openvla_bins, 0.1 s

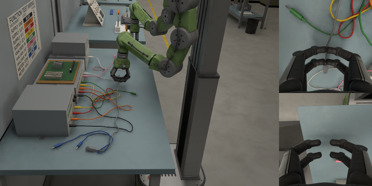R -40 -371 2077, -5 87 49, 6 49 -87, 20, tips 19 -18 131, 18 18 131, -18 18 130, -18 -18 131. L -115 -69 1629, -13 87 47, -98 -4 -20, 0, tips 18 7 130, 18 -4 131, -18 -8 131, -18 8 131. Base. Camera 781, 5 -87 -49

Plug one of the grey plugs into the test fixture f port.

128 128 128 128 128 128 41 128 128 128 128 128 128 128 128 128 128 128 128 129 134 134 127 126 133 1 128 128 128 128 128 128 128 128 128 128 128 128 128 128 128
